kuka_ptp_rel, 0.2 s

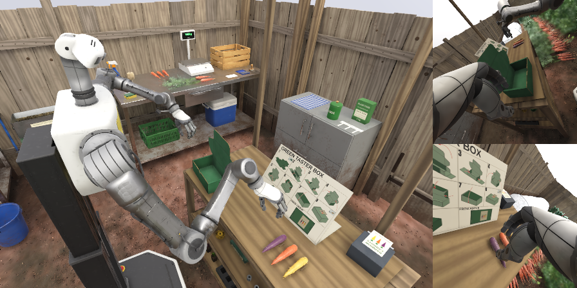R joints 21 18 -22 104 -16 -102 69, 620 -304 1028, 7 -6 -100, 66 -75 9, 43, tips 14 21 135, 25 81 135, 7 81 136, -11 81 131. L joints 9 85 -30 128 95 -33 -31, 469 332 1067, 8 -15 -99, -48 86 -17, 47, tips 13 -19 134, 25 -82 135, 6 -83 135, -12 -83 131. Torso joints 917. Base. Camera 124 -809 1822, 35 74 -57, 90 -43 0

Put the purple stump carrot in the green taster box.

R: PTP_REL {A1 1.01, A2 -1.35, A3 1.41, A4 -3.68, A5 -2.37, A6 -2.49, A7 5.08}
R: GRIP(43.6)
L: PTP_REL {A1 -0.01, A2 0.01, A3 0.02, A4 -0.03, A5 0.08, A6 0.00, A7 -0.06}
L: GRIP(47.2)
